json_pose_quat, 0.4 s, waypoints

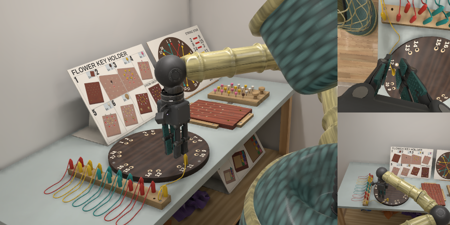R 559 -335 99, -1 -1 -100, 98 -18 0, 23. Camera -7 452 618, 55 -74 -39, -82 -57 -6
{"arm": {"position": [0.559, -0.335, 0.099], "rotation": [0.001, 0.770, 0.638, -0.004], "gripper": 0.023}}

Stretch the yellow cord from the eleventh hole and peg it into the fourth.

{"arm": {"position": [0.522, -0.196, 0.082], "rotation": [0.000, 0.770, 0.639, -0.003]}}
